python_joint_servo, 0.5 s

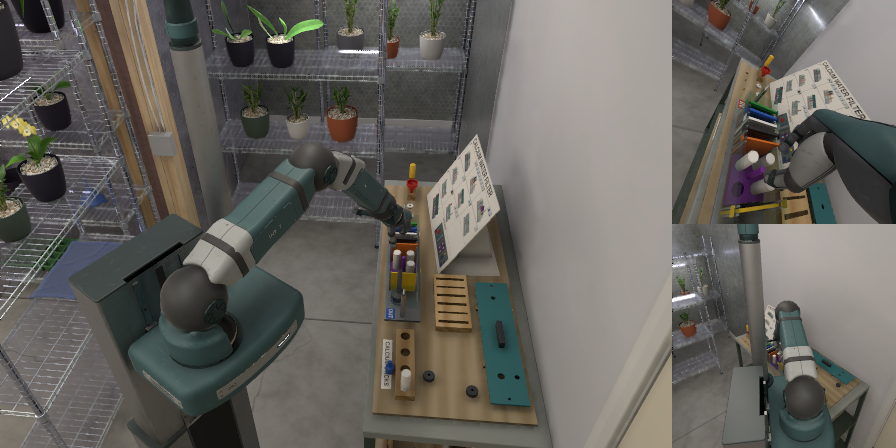R joints -91 68 73 1 -1, 35 701 182, 1 3 -100, -3 100 3, 20, tips 15 22 125, 16 71 126, 6 43 74. Torso joints 880. Base. Camera 678 -343 1236, -50 59 -63, 78 63 -3
arm.servo_j([-1.585, 1.180, 1.276, 0.012, -0.018])
arm.gripper.move(0.020)
arm.move_thumb(0.015, 0.022, 0.125)
arm.move_index(0.016, 0.071, 0.126)
arm.move_middle(0.006, 0.043, 0.074)
torso.move(0.880)
base.move(0.000, 0.000, 0.000)

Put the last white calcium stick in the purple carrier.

arm.servo_j([-1.472, 1.034, 1.691, -0.265, -0.148])
arm.gripper.move(0.021)
arm.move_thumb(0.016, 0.021, 0.125)
arm.move_index(0.015, 0.072, 0.126)
